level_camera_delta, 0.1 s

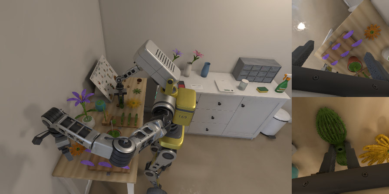R -183 1015 1067, 8 91 -40, 98 0 18, 20. L -331 681 402, 0 100 0, -45 0 89, 110. Base. Camera 1031, 3 66 75, 100 -4 0

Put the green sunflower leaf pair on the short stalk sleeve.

R500496500500500500499 B500500500
